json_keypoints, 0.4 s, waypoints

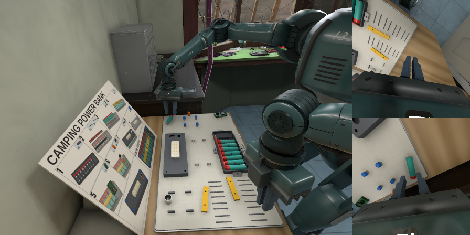R 557 -252 52, 0 0 -100, 95 -30 0, 29. L 361 296 138, -1 0 -100, -31 95 0, 6. Base. Camera 530 539 499, 0 -86 -52, -100 3 -5
{"right": {"points": [557.7, -252.9, 172.1, 534.1, -245.1, 52.2, 580.6, -259.9, 52.0]}, "left": {"points": [361.3, 296.3, 258.0, 356.7, 308.7, 138.0, 364.6, 284.2, 138.0]}, "base": [0.0, 0.0, 0.000]}

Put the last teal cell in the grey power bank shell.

{"right": {"points": [560.5, -254.3, 168.1, 538.0, -246.2, 48.0, 584.0, -262.3, 48.2]}, "left": {"points": [361.8, 296.1, 258.2, 356.9, 309.5, 138.2, 365.4, 283.0, 138.2]}, "base": [-0.4, -0.3, 0.000]}
